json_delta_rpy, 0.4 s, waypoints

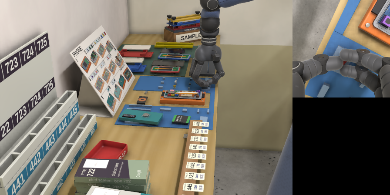R 760 -464 17, -1 4 -100, 52 85 3, 0, tips 0 -8 158, 15 7 159, -15 9 159. Camera -144 774 657, 65 -64 -41, -71 -70 -4

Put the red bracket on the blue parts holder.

{"arm": {"position": {"x": 0.0, "y": 0.3, "z": -1.7}, "grip": 0.06, "thumb": {"thumb_x": 0.0, "thumb_y": -9.3, "thumb_z": 0.9}, "index": {"index_x": 0.0, "index_y": 9.3, "index_z": 1.1}, "middle": {"middle_x": 0.0, "middle_y": 6.9, "middle_z": 0.9}}}
